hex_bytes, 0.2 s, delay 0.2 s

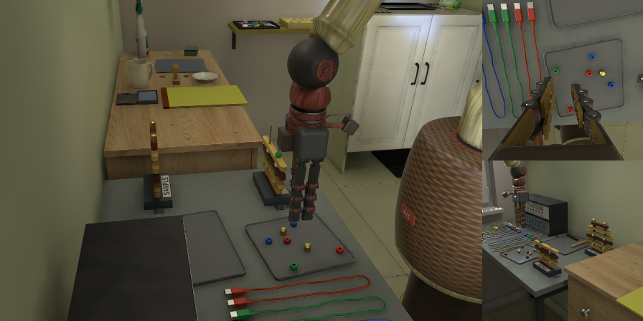R 123 453 686, 1 100 2, -20 -2 98, 26. Base. Camera 1384, 1 46 89, 100 -3 0

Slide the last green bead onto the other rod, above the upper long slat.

8057E2965800800800CD2800800800
